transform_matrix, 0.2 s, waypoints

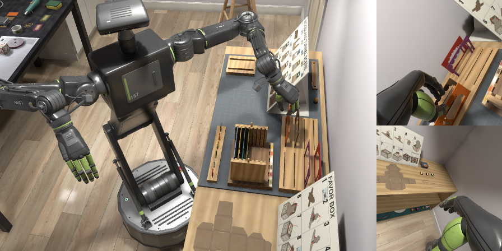R 373 -342 383, 0 0 -100, 100 0 0, 96, tips 15 -12 123, 21 106 124, 4 106 125, -13 107 122, -28 104 102. L 444 450 196, -2 8 -100, -94 -35 -1, 16, tips 15 -31 125, 24 -63 125, 6 -62 125, -10 -40 66, -22 -39 60. Base. Camera 1189 -407 1332, -59 32 -74, 54 84 -7
right matrix: 0.000 1.000 -0.001 0.373 1.000 0.000 0.000 -0.342 0.000 -0.001 -1.000 0.383; gripper: 0.096; thumb: 0.015 -0.012 0.123; index: 0.021 0.106 0.124; middle: 0.004 0.106 0.125; ring: -0.013 0.107 0.122; little: -0.028 0.104 0.102
left matrix: 0.351 -0.936 -0.017 0.444 -0.932 -0.351 0.084 0.450 -0.085 -0.014 -0.996 0.196; gripper: 0.016; thumb: 0.015 -0.031 0.125; index: 0.024 -0.063 0.125; middle: 0.006 -0.062 0.125; ring: -0.010 -0.040 0.066; little: -0.022 -0.039 0.060
base: 0.000 0.000 0.000

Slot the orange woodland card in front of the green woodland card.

right matrix: -0.001 1.000 -0.001 0.373 1.000 0.001 0.001 -0.342 0.001 -0.001 -1.000 0.383
left matrix: 0.615 -0.787 -0.052 0.442 -0.783 -0.617 0.077 0.475 -0.093 -0.006 -0.996 0.192; index: 0.024 -0.063 0.126; little: -0.021 -0.039 0.060
